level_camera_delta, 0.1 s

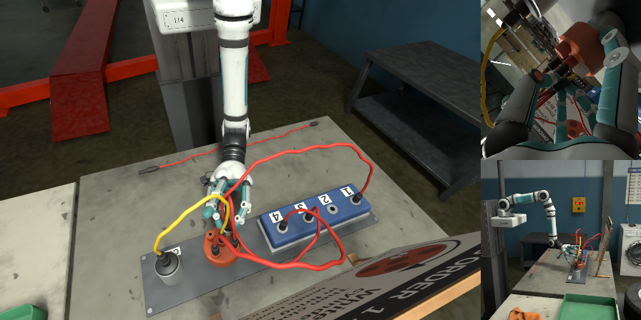R -17 501 246, -6 31 -95, 100 -2 -7, 14, tips 0 -15 146, 89 -29 145, 8 13 145, -8 13 145, -100 -33 140. Base. Camera 637, 2 75 66, 100 -2 0

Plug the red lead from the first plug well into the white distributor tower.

R500503502501500500486t500512493i500500500m495491495r505491495l499500499 B500500500
